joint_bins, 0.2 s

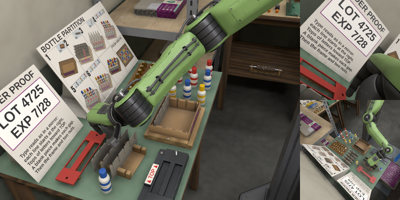R joints 0 47 72 -87 87, 315 -640 97, -24 -16 -96, -11 -98 19, 3, tips 15 34 124, 16 60 125, 6 44 74, -10 40 66. Torso joints 833. Base. Camera 794 -244 688, -70 -35 -62, -41 91 -5

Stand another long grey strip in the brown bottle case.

129 127 127 129 127 8 128 128 128 128 128 128 128 128 128 128 128 128 128 128 128 128
